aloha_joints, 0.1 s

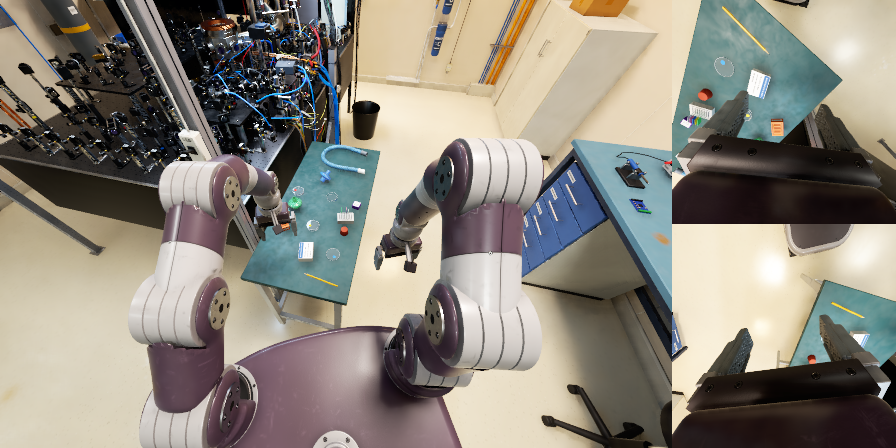R joints 14 0 41 115 0 25 -14, 325 -254 275, 0 0 -100, 0 100 0, 94. L joints -14 41 11 85 0 43 14, 507 80 262, 0 0 -100, 0 100 0, 94. Torso joints 789. Base. Camera 15 -12 918, 60 -12 -79, -20 -98 0
[-0.243, 0.716, 0.196, 1.485, -0.001, 0.744, 0.243, 1.00, 0.249, -0.005, 0.708, 2.010, 0.000, 0.429, -0.249, 1.00, 0.789, 0.000, 0.000, 0.000]

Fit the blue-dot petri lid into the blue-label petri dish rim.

[-0.244, 0.718, 0.196, 1.483, -0.002, 0.746, 0.246, 1.00, 0.252, -0.003, 0.708, 2.008, 0.002, 0.430, -0.254, 1.00, 0.789, 0.002, -0.023, 0.050]
